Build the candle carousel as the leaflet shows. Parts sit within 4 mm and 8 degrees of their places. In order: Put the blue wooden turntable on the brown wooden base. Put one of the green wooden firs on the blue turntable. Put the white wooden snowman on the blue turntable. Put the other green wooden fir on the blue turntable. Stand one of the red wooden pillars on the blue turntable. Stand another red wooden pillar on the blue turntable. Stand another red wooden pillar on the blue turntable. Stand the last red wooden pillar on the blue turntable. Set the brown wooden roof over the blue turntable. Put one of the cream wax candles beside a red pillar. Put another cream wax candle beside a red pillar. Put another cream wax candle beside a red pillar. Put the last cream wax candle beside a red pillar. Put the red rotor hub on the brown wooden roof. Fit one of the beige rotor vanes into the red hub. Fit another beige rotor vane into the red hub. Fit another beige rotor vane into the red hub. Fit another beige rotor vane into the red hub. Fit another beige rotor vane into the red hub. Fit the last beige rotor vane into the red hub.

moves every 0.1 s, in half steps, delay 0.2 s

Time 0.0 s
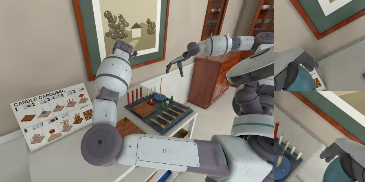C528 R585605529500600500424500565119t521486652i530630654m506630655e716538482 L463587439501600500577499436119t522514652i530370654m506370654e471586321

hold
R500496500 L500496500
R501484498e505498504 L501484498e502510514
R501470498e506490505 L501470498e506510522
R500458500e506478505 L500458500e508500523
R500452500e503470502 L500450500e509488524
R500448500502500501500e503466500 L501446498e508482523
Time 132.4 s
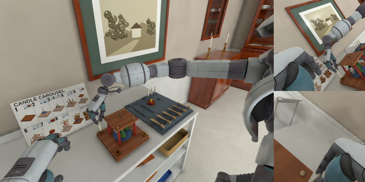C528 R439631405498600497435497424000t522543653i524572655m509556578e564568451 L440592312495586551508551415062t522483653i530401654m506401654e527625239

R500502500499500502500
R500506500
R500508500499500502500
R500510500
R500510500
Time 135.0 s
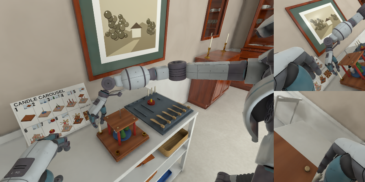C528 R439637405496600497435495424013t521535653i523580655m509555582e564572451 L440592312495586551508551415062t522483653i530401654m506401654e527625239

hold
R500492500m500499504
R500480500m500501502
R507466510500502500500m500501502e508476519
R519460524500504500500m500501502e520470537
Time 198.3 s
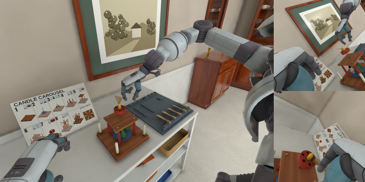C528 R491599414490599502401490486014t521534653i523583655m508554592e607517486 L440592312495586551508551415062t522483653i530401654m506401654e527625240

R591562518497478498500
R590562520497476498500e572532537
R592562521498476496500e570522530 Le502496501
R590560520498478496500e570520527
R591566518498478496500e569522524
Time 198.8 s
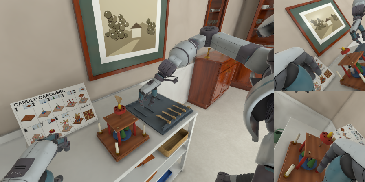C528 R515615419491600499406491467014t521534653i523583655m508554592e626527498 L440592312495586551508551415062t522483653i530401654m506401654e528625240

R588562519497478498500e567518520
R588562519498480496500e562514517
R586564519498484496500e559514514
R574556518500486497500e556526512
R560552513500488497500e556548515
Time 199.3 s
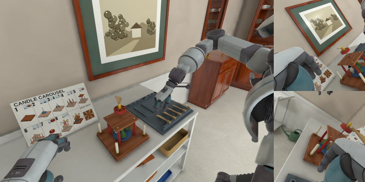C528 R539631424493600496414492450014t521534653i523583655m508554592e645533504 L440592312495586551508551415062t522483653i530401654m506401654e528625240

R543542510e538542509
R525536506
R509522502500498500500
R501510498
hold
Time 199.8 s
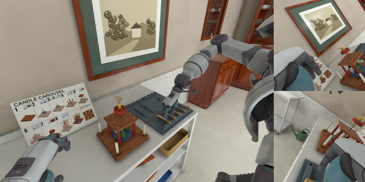C528 R551643427494600496417493444014t521534653i523583655m508554592e657542507 L441592312495586551508551415062t522483653i530401654m506401654e528625240

hold
hold
R499508502
R500518500
R500528500
R502532501500502500500
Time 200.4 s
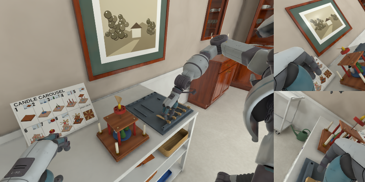C528 R551645427494600496418493444014t521534653i523583655m508554592e656543507 L440592312495586551508551415062t522483653i530401654m506401654e527625240

R502530501
R500522500
R500512500
hold
hold
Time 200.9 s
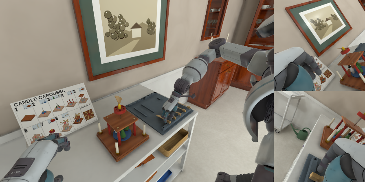C528 R551652427494600496417493444014t521534653i523583655m508554592e656548507 L440592312495586551508551415062t522483653i530401654m506401654e527625240

Rt500504500i500496500
Rt500505500i500495500
Ri500495500
Rt500505500i500495500
Rt500504500i500495500
Rt500504500i501495500
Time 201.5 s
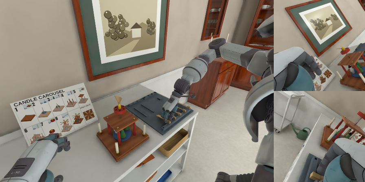C528 R551652427495600496417493444008t521538653i523578655m508554592e656549507 L440592312495586551508551415062t522483653i530401654m506401654e527625240

Rt500505500i501494500
Rt500505500i501494500
Rt500502500i500499500
Rt501505498i501494498
Rt501510497i502489496m500500497
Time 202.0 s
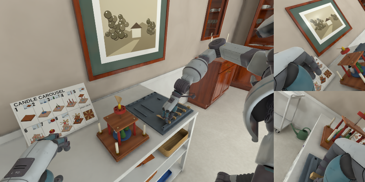C528 R551652427494600496417493444000t521543654i524572656m508554592e656549507 L440592312495586551508551415062t522483653i530401654m506401654e527625240

Rt501514495i502485494m500500496
Ri502486495
Rt501514495i502486495m500500496
Rt502514496m500500496
hold
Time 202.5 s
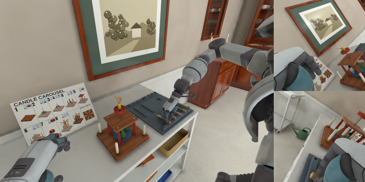C528 R551652427494600496417493444000t521544653i524571655m508554589e656549507 L440592312495586551508551415062t522483653i530401654m506401654e527625240

Rm500500496
R500492500
R500480500m500500496
R492466497500498500500e488464496
R478452493m500501497e476452495
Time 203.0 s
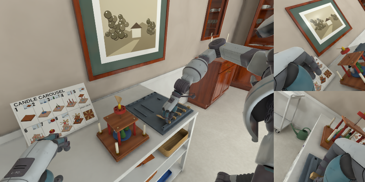C528 R551651427494600496417493444000t521544653i524571655m508554583e656549507 L440592312495586551508551415062t522483653i530401654m506401654e527625240

R458440489500494500500e456440489
R438434483500490500500e441440486
R424432481500488500500
R416426482500486500500
R418436479500486500500
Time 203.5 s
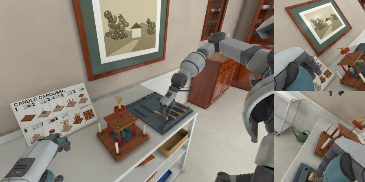C528 R543639425494600495420493441000t521544653i524571655m508555580e648537505 L441592312496586551508551414062t522483653i530401654m506401654e527625239

R414428478499484502500
R416430479499484502500
R416432479498482503500
R416432479499482504500e436508479
R416432479499482502500e429506474
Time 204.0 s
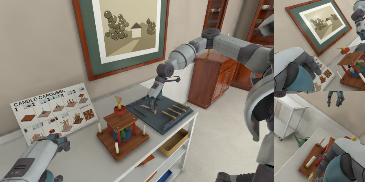C528 R521620419495600495429492430000t521544653i524571655m508555580e631531501 L440592312495586551508551414062t522483653i530401654m506401654e528624240

R414428478499482502500e429506472
R414428478500482503500e427506468
R414430478499484504500e426498462
R416436479499484502500
R413434480500486503500
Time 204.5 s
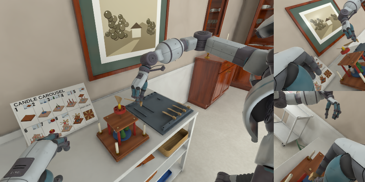C528 R499601414494600493442491419000t521544653i524571655m508555580e612533494 L440592312495586551508551414062t522483653i530401654m506401654e527625239

R410442477500486503500e416502445
R406460475500488503500e416506439
R408488476499490502500e418514436
R426522482499492502500
R454548491
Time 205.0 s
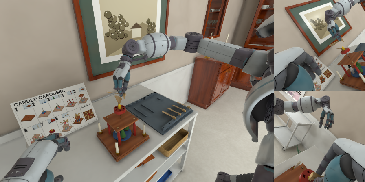C528 R475585408494599491453489412000t521544653i524571655m508555579e591534481 L440592312495586551508551414062t522483653i530401654m506401654e527625239

R482560497
R496546502
R502526501
hold
Re502492501
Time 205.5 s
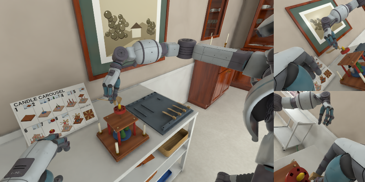C528 R464595405494599490457489411000t521544653i524571655m508555580e581542473 L440592312495586551508551415062t522483653i530401654m506401654e528625240

R500502500
hold
hold
hold
hold
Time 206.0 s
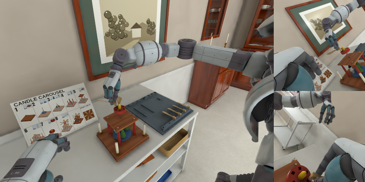C528 R465597405493599490457489411000t521544653i524571655m508555579e581542473 L440592312495586551508551415062t522483653i530401654m506401654e527625240

R500504500503502500500
R500508500504504498500
R501510498
R501510498
R500512500
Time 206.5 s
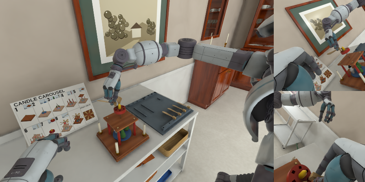C528 R465597405494600492455490411000t521544653i524571655m508555579e581542473 L440592312495586551508551415062t522483653i530401654m506401654e527625240

R500510500
R500510500
R500510500
R500510500
R500510500
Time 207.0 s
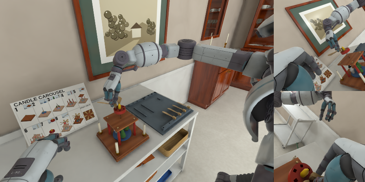C528 R465600405494600492455490411000t521544653i524571655m508555579e581543473 L440592312495586551508551415062t522483653i530401654m506401654e527625240

hold
hold
hold
Rt502511497i502490497
Rt501504499i501496499
Rt500499500i500501500
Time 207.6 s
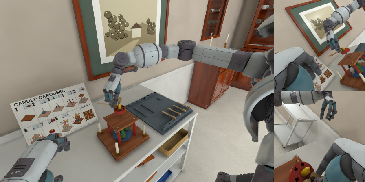C528 R465602405494600492455490411000t521544653i524571655m508555579e581544473 L440592312495586551508551415062t522483653i530401654m506401654e527625240

hold
Rt500499500
Rt500499500i500501500
Rt500497500i499503500
Rt500496500i499504500
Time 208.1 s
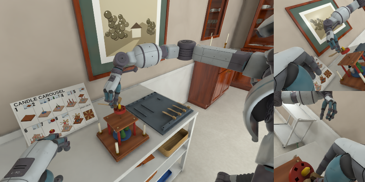C528 R465602405494600492455490411002t521542653i524572655m508555579e581544473 L440592312495586551508551415062t522483653i530401654m506401654e527625240

Rm500500501
Rt501499500m500500502
Ri500501500m500499509
R502500501500506500500i500501500m500499506
R504498505500514500500
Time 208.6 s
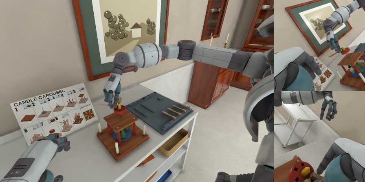C528 R465602405494600492455490411007t521538653i524577655m508555581e581544473 L440592312495586551508551415062t522483653i530401654m506401654e527625240

R504498508500524500500m500500503e521466516
R506498509500532500500
R508498509500536500500
R510498510500538500500m500500503
R508500509502538501500
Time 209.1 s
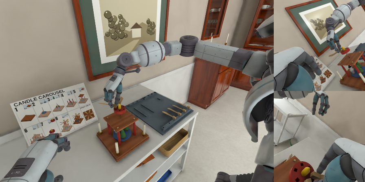C528 R465602407493600494439491422007t521539653i524577655m509554589e585538476 L440592312495586551508551415062t522483653i530401654m506401654e527625240

R508500509502536501500m500500503e519418492 Le500498500
R510500507500536500500
R511498506500538500500
R512502507500538500500e507402460
R511498506502536501500e505410456
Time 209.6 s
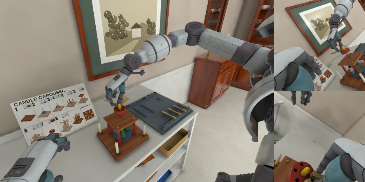C528 R468602409492600497416491447007t521539653i524577655m509554592e590520476 L440592312495586551508551415062t522483653i530401654m506401654e527625240

R512500504502536501500e502422454
R512498504500538500500e500436457
R513500502500538500500e500460473
R512500504500538500500e501492496
R512502501500538500500e500516513
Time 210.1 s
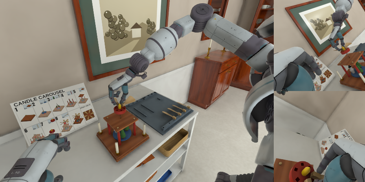C528 R471602411490600500403491478007t521539653i524577655m509554592e591498465 L440592312495586551508551415062t522483653i530401654m506401654e527625239

R510500500500538500500e502528521
R510498500502536501500e499534522
R511500498502536501500e494538518
R510500497502538501500e487536510
R512502497500538500500e484534505
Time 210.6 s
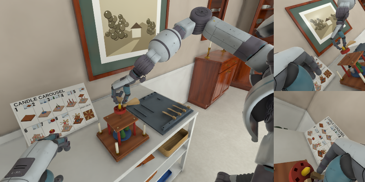C528 R474601411490599503401490511007t521539653i524577655m509554592e592502468 L440592312495586551508551415062t522483653i530401654m506401654e527625240

R511500496500536500500e482518494
R512502494500536500500e477500478
R512502491501536498500
R513500492501538498500
R510500493501538498500
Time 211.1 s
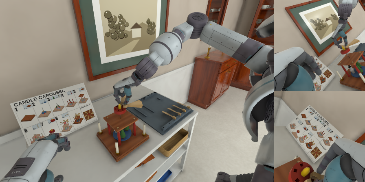C528 R477602411491599505410489543007t521539653i524577655m509554592e588508468 L440592312495586551508551414062t522483653i530401654m506401654e527625240

R510502493501538498500
R509502492501536498500e470490460
R510502490501536498500e470490457
R508500489501536498500e470496460
R508502489501536498500e470502463
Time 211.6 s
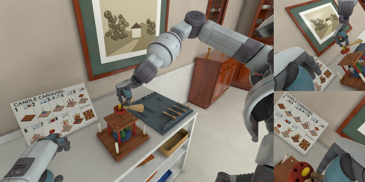C528 R480601409493599508430489571007t521539653i524577655m509554592e581506460 L440592312495586551508551414062t522483653i530401654m506401654e527625239

R506500492501532498500e475500466
R505500494501526498500e480500473
R504500495500518500500e484504481
R501500496500512500500
hold
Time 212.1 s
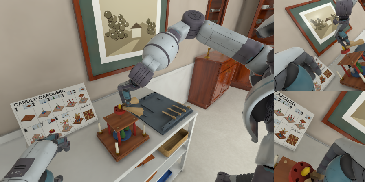C528 R482601407496599510452489587007t521539653i524577655m509554592e575506452 L440592312495586551508551415062t522483653i530401654m506401654e527625239

hold
hold
Rt500497500i500503500
hold
hold
hold
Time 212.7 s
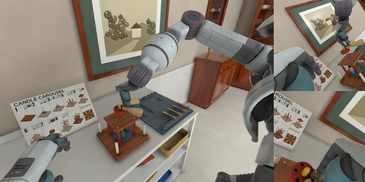C528 R482602406496599510456490589008t521538653i524579655m509554592e573507450 L440592312495586551508551415062t522483653i530401654m506401654e527625239

R503494500500502500500
R503482500
R516476502500496500500
R539478504500488500500e532472524
R562488507498480499500t500498500i499502500e547470540
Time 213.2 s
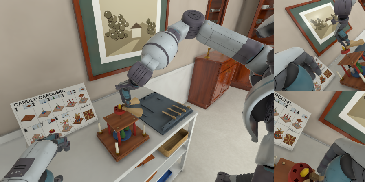C528 R482599406496599510456490589011t521536653i524580655m509554592e574506450 L440592312495586551508551415062t522483653i530401654m506401654e527625239

R580502507498472499500e558478556
R586516509498466499500e563488562
R581518508498464499500
R575520506498464499500
R571522506498464499500
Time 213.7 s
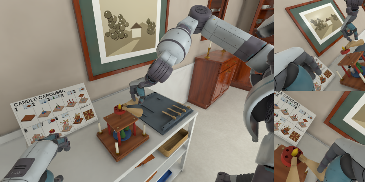C528 R500599408494599509437490577013t521534653i523582655m509554592e586500461 L441592312495586551508551415062t522483653i530401654m506401654e528625240

R567524508498462499500e564504555
R563522510498462499500
R562522511498464499500
R560524513497464498500
R559524514497464498500e576520555
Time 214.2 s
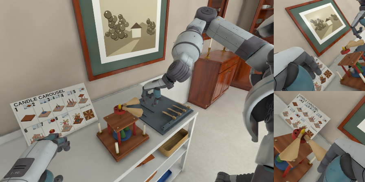C528 R518605409492599506415490551013t521534653i523582655m509554592e603501476 L440592312495586551508551415062t522483653i530401654m506401654e527625240

R557522518498462499500e580518550
R556522519498462499500e584520548
R554524521498464499500e587522548
R554526525497464498500e589522542
R551526528497464498500e593526540
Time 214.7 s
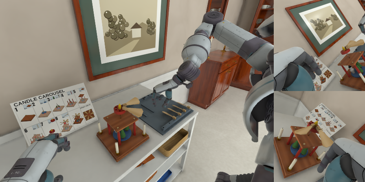C528 R533611413492600503402491520013t521534653i523582655m509554592e622506490 L440592312495586551508551415062t522483653i530401654m506401654e527625240

R552526531498464499500e599544542
R549528534498462499500e606564545
R547528540498462499500e608568539
R546530545498464499500e604552528
R547536548498464499500e589542514
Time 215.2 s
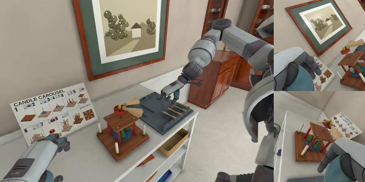C528 R547618421492600499401492486013t521534653i523582655m509554592e647517501 L440592312495586551508551415062t522483653i530401654m506401654e527625239

R545542546497464498500e580532510
R542548544498464499500e567534508
R539560542498466499500e542534504
R532564537501470498500e528530506
R522564524501480498500e517548508 Le499498502
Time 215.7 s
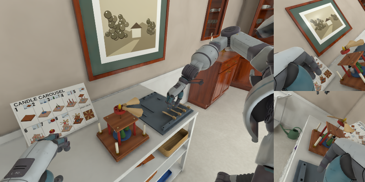C528 R559629433494600496411493455014t521534653i523582655m509554592e670528505 L440592312495586551508551415062t522483653i530401654m506401654e527625239

R513558512501488498500e511562508 Le500500500
R506544505e508554506
R502526501e505532504
Re503512502
hold
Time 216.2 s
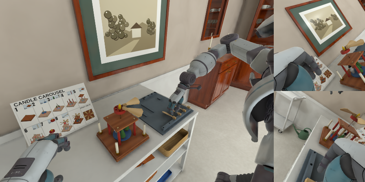C528 R564643437495600495418493443014t521534653i523582655m509554592e675541507 L440592312495586551508551415062t522483653i530401654m506401654e527625239

hold
hold
hold
R500510500
R500518500e503522502
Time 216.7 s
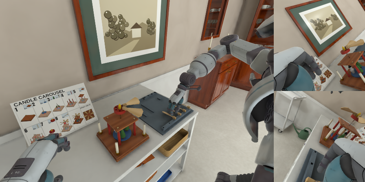C528 R563644437495600496418494444014t521534653i523582655m509554592e675543507 L440592312495586551508551415062t522483653i530401654m506401654e527625239

R499526502500502500500e506538502
R500530503e504538501
R502528501e497522500
R500520500
hold
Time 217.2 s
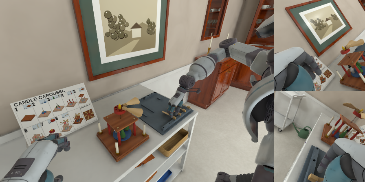C528 R564650438495600496417494444014t521534653i523582655m509554592e676549507 L440592312495586551508551415062t522483653i530401654m506401654e527625239

R500504500
R500500500
Rt500504500i501495500
Rt500506500i501494500
Ri501494500
Rt500505500i500494500
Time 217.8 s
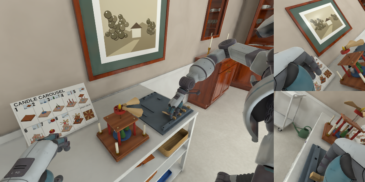C528 R564652437495600496417494444013t521535653i523581655m509554592e675550507 L440592312495586551508551415062t522483653i530401654m506401654e527625240

Rt500504500i500494500
Rt500504500i501494500
Rt500504500i501493500
Rt500501500i501497499
Rt500506498i501492497m500500499
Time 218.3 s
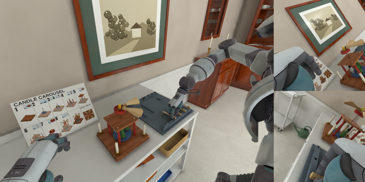C528 R564652437495600496417494444001t521542653i524572656m509554592e675550507 L440592312495586551508551415062t522483653i530401654m506401654e527625240

Rt501511496i502488495m500500496
Rt501514495i502485494
Rm500500496
Rt501514496m500500496
Rm500500496
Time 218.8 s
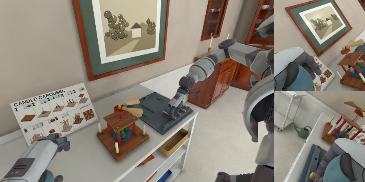C528 R563652437495600496417494444000t521544653i524570655m509554589e675550507 L440592312495586551508551415062t522483653i530401654m506401654e527625240

Rm500500496
hold
Rt502513496m500500496
R500492500
R500480500
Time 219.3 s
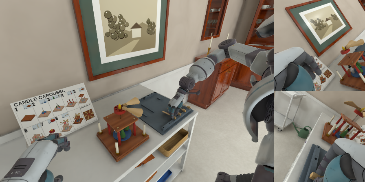C528 R563652437495600496417494444000t521544653i524570655m509554584e675550507 L440592312495586551508551415062t522483653i530401654m506401654e527625240

R500464500m500501498
R498448499
R492430497e510466497
R485412496500502500500e504456495
R473404492500506500500e495452496
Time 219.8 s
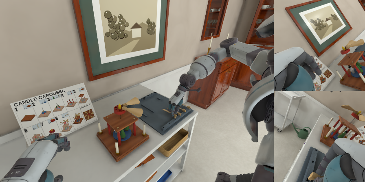C528 R563645437495600496417493444000t521544653i524570655m509555580e677547507 L440592312495586551508551415062t522483653i530401654m506401654e527625240

R461404486500510500500e481456498
R446410482499512502500e464454498
R433418480500514503500
R424428478502516501500
R416438475502518501500
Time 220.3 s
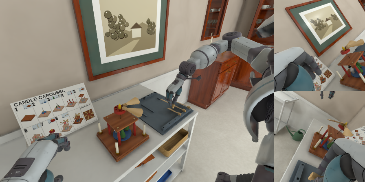C528 R555621435494600496414493450000t521544653i524570655m509555580e674535506 L441592312495586551508551415062t522483653i530401654m506401654e527625239

R410448473500518503500e410458487
R406454472502518504500
R404458471502520504500
R403458470502520504500
R403462470502520504500e405474474
